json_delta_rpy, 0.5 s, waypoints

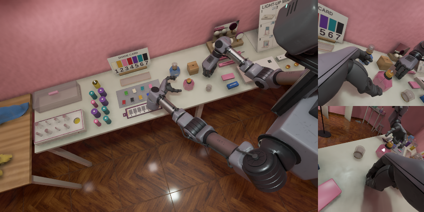R 517 -254 17, -12 3 -99, 22 98 0, 5, tips 15 37 124, 21 56 126, 5 58 125, -11 40 63, -27 37 57. L 607 -27 80, -41 -79 -47, -89 46 0, 81, tips 15 1 124, 25 -95 126, 5 -94 125, -11 -40 66, -27 -38 59. Base. Camera 164 462 1148, 36 -26 -90, -72 -69 -9

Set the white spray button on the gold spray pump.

{"right": {"position": {"x": 9.1, "y": 27.3, "z": 47.7}, "grip": 0.00, "thumb": {"thumb_x": 2.0, "thumb_y": 16.1, "thumb_z": -5.6}, "index": {"index_x": -1.0, "index_y": -9.6, "index_z": -3.3}, "middle": {"middle_x": 0.0, "middle_y": -7.0, "middle_z": -3.0}, "ring": {"ring_x": -0.1, "ring_y": 1.1, "ring_z": -5.8}, "little": {"little_x": 0.0, "little_y": 0.0, "little_z": -4.0}}, "left": {"position": {"x": 0.0, "y": 0.1, "z": 0.0}, "thumb": {"thumb_x": 0.2, "thumb_y": -0.2, "thumb_z": 0.0}, "index": {"index_x": -0.1, "index_y": 0.0, "index_z": 0.0}, "middle": {"middle_x": 0.0, "middle_y": -0.4, "middle_z": 0.0}, "ring": {"ring_x": -0.1, "ring_y": 0.0, "ring_z": 0.1}, "little": {"little_x": -0.3, "little_y": 0.1, "little_z": -0.5}}, "base": {"forward": 0.1, "left": 0.1, "turn_left": 0.0}}
